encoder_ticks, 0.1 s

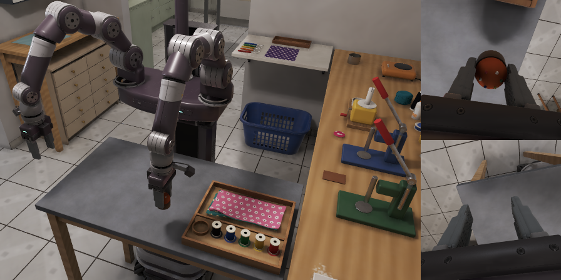R joints 18 32 23 91 0 35 -108, 458 -314 1024, 0 0 -100, -100 0 0, 60. L joints -3 33 35 83 2 29 -89, 471 163 971, 0 -2 -100, 100 0 0, 44. Torso joints 830. Base. Camera 1215 573 1783, -78 -27 -57, -35 94 3
2248,2411,2309,3079,2052,2443,821,60,2013,2422,2449,2987,2070,2382,1039,44,830,0,0,2048

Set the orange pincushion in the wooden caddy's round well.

2248,2411,2309,3079,2051,2443,822,60,2098,2428,2448,2982,2059,2383,964,40,830,0,0,2048
